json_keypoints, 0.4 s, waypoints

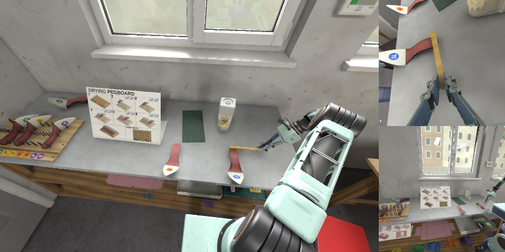R 505 -206 40, -17 63 -76, 98 0 -21, 13. Base. Head 6 49. Camera -2 143 763, 66 7 -75, 10 -99 0
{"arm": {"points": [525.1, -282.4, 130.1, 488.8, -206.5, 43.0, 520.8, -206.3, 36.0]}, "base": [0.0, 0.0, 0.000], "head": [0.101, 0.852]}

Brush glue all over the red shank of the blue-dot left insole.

{"arm": {"points": [535.8, -281.0, 129.3, 501.0, -206.1, 41.0, 529.6, -206.0, 34.7]}, "base": [0.0, -0.2, 0.000], "head": [0.098, 0.850]}
